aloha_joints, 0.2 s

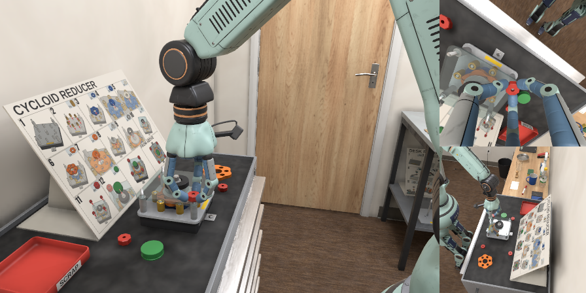R joints 16 13 112 2 51 -111, 410 -116 1051, -1 0 -100, -6 100 0, 18, tips 0 -17 145, 14 8 145, -15 9 146. Torso joints 304. Base. Camera 222 431 1380, 22 -90 -37, -97 -24 0
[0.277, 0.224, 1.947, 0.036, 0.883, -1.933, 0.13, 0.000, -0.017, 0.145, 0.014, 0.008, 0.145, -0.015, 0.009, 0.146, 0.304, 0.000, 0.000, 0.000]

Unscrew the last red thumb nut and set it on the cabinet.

[0.274, 0.224, 1.944, 0.031, 0.885, -2.406, 0.03, 0.000, 0.004, 0.133, -0.012, -0.006, 0.126, 0.012, -0.007, 0.126, 0.304, 0.000, 0.000, 0.000]
